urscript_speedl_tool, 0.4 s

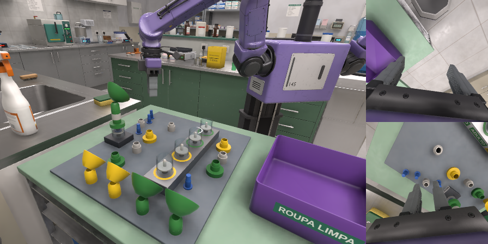R -106 219 693, -2 100 -2, 31 -1 -95, 28. L 593 89 515, 0 100 0, 98 0 20, 94. Base. Camera 371, 2 44 90, 100 -4 0

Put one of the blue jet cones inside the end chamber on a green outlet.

speedl(in_tool([-0.012, -0.048, 0.139, 0.00, 0.02, 0.00]), a=5) # right
rq_move(180) # right
speedl(in_tool([0.000, 0.000, 0.000, 0.00, 0.00, 0.00]), a=5) # left
rq_move(0) # left
set_base([0.000, 0.000, 0.000])
